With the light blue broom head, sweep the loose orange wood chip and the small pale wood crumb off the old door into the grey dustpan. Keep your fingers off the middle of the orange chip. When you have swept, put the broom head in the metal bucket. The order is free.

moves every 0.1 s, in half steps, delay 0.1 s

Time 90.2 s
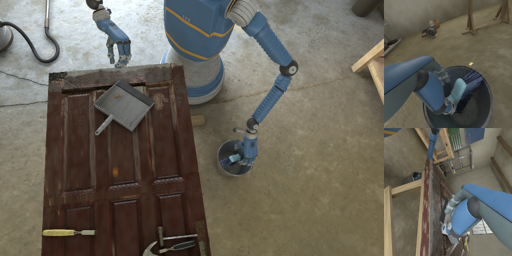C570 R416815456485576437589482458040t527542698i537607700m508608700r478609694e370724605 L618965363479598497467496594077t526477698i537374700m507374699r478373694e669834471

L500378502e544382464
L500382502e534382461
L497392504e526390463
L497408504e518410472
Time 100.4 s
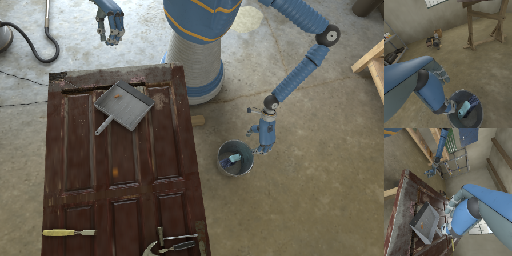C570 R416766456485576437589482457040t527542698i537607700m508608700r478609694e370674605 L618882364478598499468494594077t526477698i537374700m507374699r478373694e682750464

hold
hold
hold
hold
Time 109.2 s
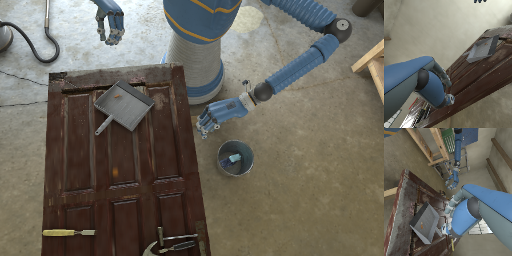C570 R416765456485576437589482457040t527542698i537607700m508608700r478609694e370674605 L537796355468587462589541519032t526454698i537396699m507396699r478395694e672719445

L389508528486528498500
L378510531484530498500
L372510534484530498500
L371510536484530498500
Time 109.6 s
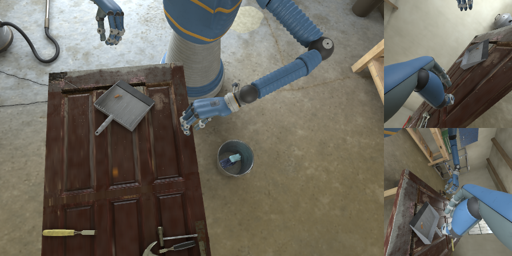C570 R416765456485576437589482457040t527542698i537607700m508608700r478609694e370674605 L519798359464585462592540502032t526454698i537396699m507396699r478395694e664742438

L374510534484530498500
L376510534484530498500e401558447
L376512532484530498500e401530445
L376510532484530500500e399506443
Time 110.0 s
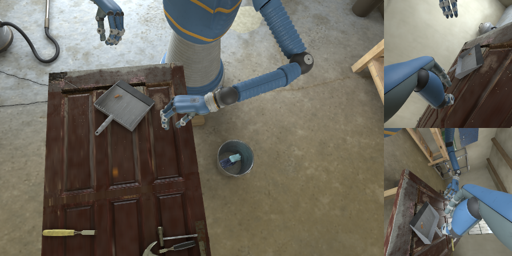C570 R416765456485576437589482457040t527542698i537607700m508608700r478609694e371673605 L493801364459583462591535479032t526454698i537396699m507396699r478395694e647758429

L376510532484530500500e393494442
L376510534484530498500e389498447
L378510532484530498500
L384510531484530498500
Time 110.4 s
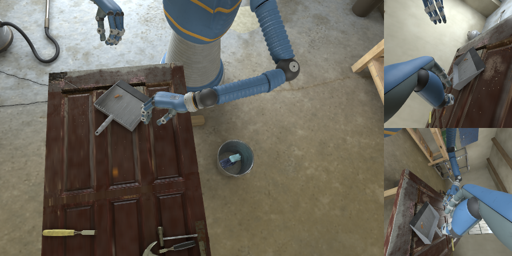C570 R416765456485576437589482457040t527542698i537607700m508608700r478609694e371673605 L470804369454580462586530459032t526454698i537396699m507396699r478395694e629757419

L399510527488526500500
L422508521490518501500
L451504515494512501500e440520493
L479498507e466514497
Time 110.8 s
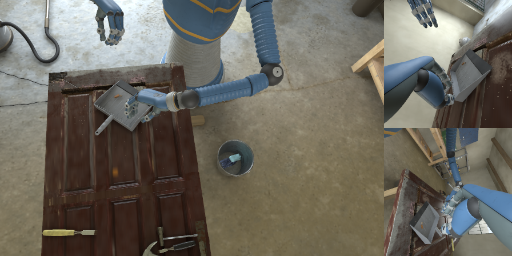C570 R415765456485576437589482457040t527542698i537607700m508608700r478609694e371673605 L453806373450579464579525445032t526454698i537396699m507396699r478395694e611760413

L495498505e484514502
hold
hold
hold
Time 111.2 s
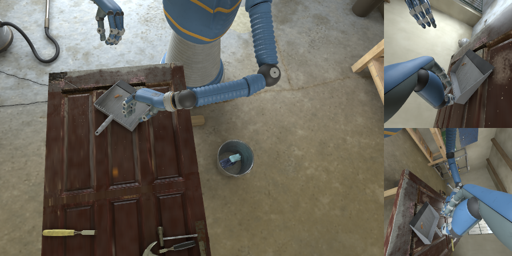C570 R416765456485576437589482457040t527542698i537607700m508608700r478609694e371673605 L450806374449578464578524442032t526454698i537396699m507396699r478395694e608762413

hold
hold
L502496500
hold
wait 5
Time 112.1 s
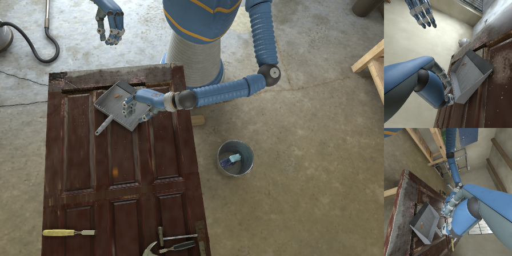C570 R416765456485576437589482458040t527542698i537607700m508608700r478609694e370673605 L450806374449578464578525442032t526454698i537396699m507396699r478395694e608762413

hold
hold
hold
hold
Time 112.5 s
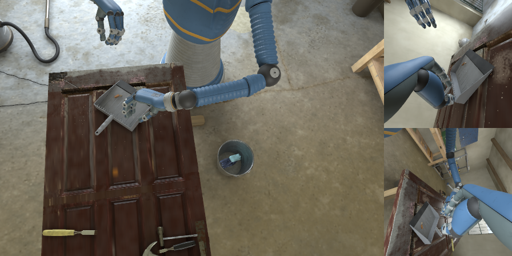C570 R416765456485576437589482458040t527542698i537607700m508608700r478609694e370673605 L450806374449578464578525442032t526454698i537396699m507396699r478395694e608762413

L502498500
hold
hold
L500496502
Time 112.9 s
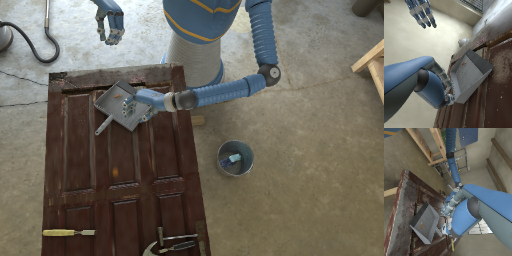C570 R416765456485576437589482457040t527542698i537607700m508608700r478609694e370673605 L450806374449578464578525442032t526454698i537396699m507396699r478395694e608762413

hold
hold
hold
hold
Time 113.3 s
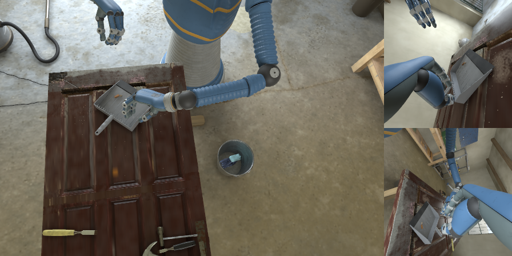C570 R416765456485576437589482457040t527542698i537607700m508608700r478609694e371673605 L450806374449578464578525442032t526454698i537396699m507396699r478395694e608762413

hold
hold
hold
hold
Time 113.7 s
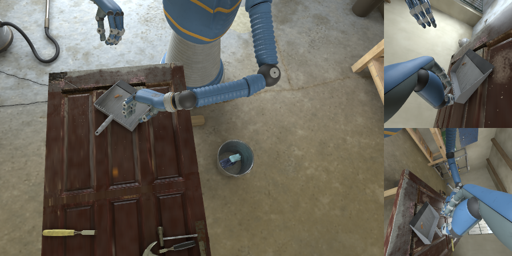C570 R416765456485576437589482457040t527542698i537607700m508608700r478609694e371673605 L450806374449578464578525442032t526454698i537396699m507396699r478395694e608762413

hold
hold
hold
hold
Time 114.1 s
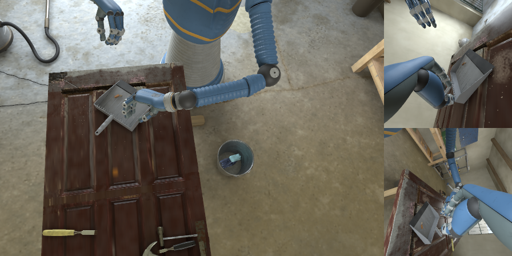C570 R416765456485576437589482457040t527542698i537607700m508608700r478609694e371673605 L450806374449578464578525442032t526454698i537396699m507396699r478395694e608762413

hold
hold
hold
hold
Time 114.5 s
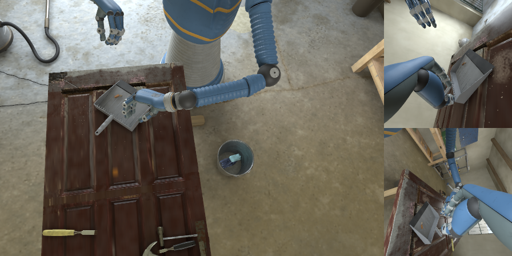C570 R416765456485576437589482457040t527542698i537607700m508608700r478609694e371673605 L450806374449578464578525442032t526454698i537396699m507396699r478395694e608762413

hold
hold
hold
hold
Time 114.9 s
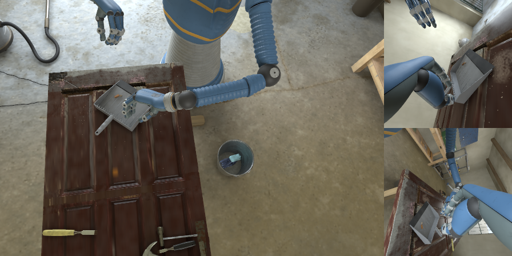C570 R416765456485576437589482457040t527542698i537607700m508608700r478609694e371673605 L450806374449578464578525442032t526454698i537396699m507396699r478395694e608762413

hold
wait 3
L501512504
L501530504
L499550504
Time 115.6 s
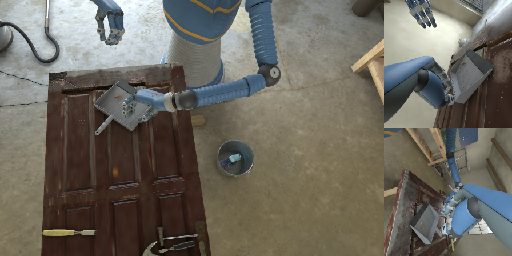C570 R416765456485576437589482457040t527542698i537607700m508608700r478609694e371673605 L450806374449578464578525442032t526454698i537396699m507396699r478395694e608762413

L499558504e484536510
L499560504e484538512
L501556504e484536512
L502546502e486528510
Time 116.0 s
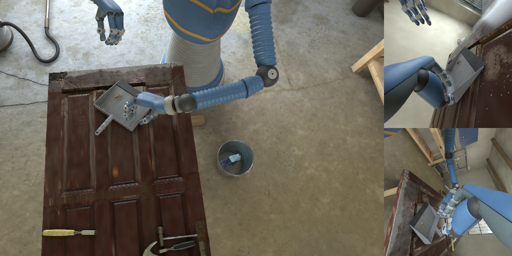C570 R416765456485576437589482457040t527542698i537607700m508608700r478609694e371673605 L450817374449578464578525442032t526454698i537396699m507396699r478395694e607767415

L502534502
L502520502
hold
L500498502
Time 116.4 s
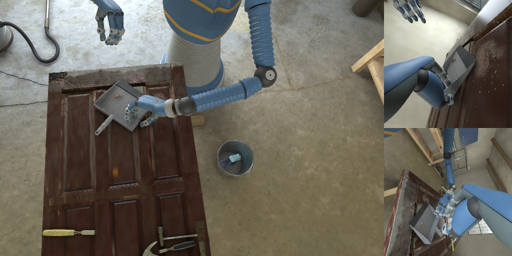C570 R416765456485576437589482458040t527542698i537607700m508608700r478609694e371673605 L450824374448578464578525442032t526454698i537396699m507396699r478395694e607770416

hold
hold
hold
hold
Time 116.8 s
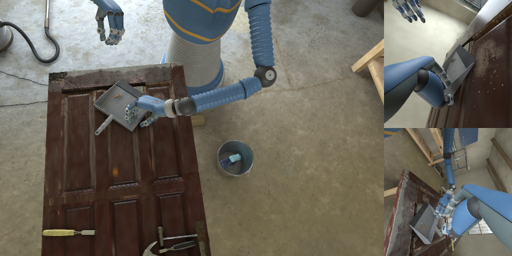C570 R416765456485576437589482457040t527542698i537607700m508608700r478609694e371673605 L450825374449578464578525442032t526454698i537396699m507396699r478395694e607770416

hold
hold
hold
hold
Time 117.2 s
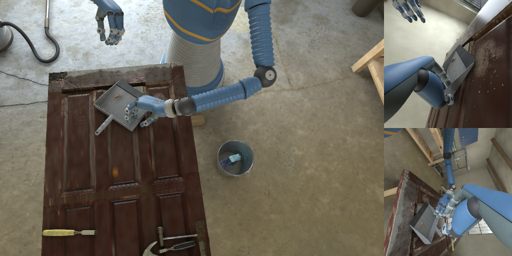C570 R416765456485576437589482457040t527542698i537607700m508608700r478609694e371673605 L450825374449578464578525442032t526454698i537396699m507396699r478395694e607770416

hold
hold
Lt500494500i500503501m500504501r500506500
hold
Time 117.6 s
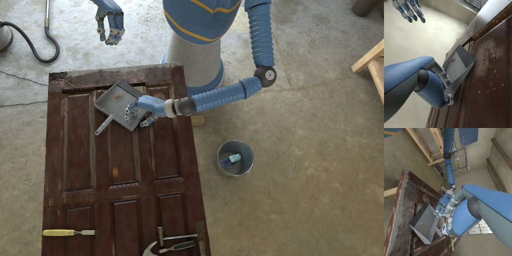C570 R416765456485576437589482457040t527542698i537607700m508608700r478609694e371673605 L450825374449578464578525442032t526454698i537396699m507396699r478395694e607770416

Lt500494500i500505500m500505500r500506500
Lt500495500i500507500m500506500r500506500
Lt500495500i500507500m500506500r500506500
Lt500495500i500506500m500505500r500506500
